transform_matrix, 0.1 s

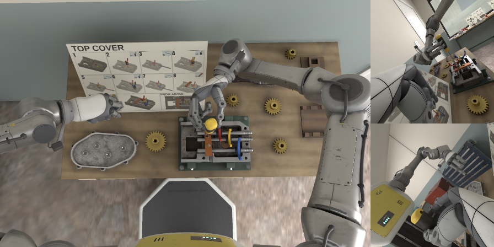R 414 -68 259, -99 -12 1, -12 99 -3, 26, tips 15 28 134, 25 71 135, 6 71 135, -11 44 62. L 459 210 195, 7 -33 -94, -30 89 -34, 0, tips 22 -48 87, 19 -51 134, 6 -47 80, -11 -43 72. Base. Camera 273 -6 1051, 18 1 -98, -1 -100 -1
right matrix: 0.009 -0.118 -0.993 0.414 0.027 0.993 -0.117 -0.068 1.000 -0.026 0.012 0.259; gripper: 0.026; thumb: 0.015 0.028 0.134; index: 0.025 0.071 0.135; middle: 0.006 0.071 0.135; ring: -0.011 0.044 0.062
left matrix: -0.950 -0.305 0.073 0.459 -0.311 0.891 -0.330 0.210 0.036 -0.336 -0.941 0.195; gripper: 0.000; thumb: 0.022 -0.048 0.087; index: 0.019 -0.051 0.134; middle: 0.006 -0.047 0.080; ring: -0.011 -0.043 0.072
base: 0.000 0.000 0.000

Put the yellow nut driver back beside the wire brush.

right matrix: 0.008 -0.117 -0.993 0.414 0.028 0.993 -0.117 -0.067 1.000 -0.027 0.012 0.259; gripper: 0.012; thumb: 0.019 0.068 0.117; index: 0.023 0.050 0.128; middle: 0.006 0.051 0.126; ring: -0.011 0.045 0.061
left index: 0.019 -0.052 0.135; middle: 0.007 -0.047 0.080; ring: -0.011 -0.043 0.071
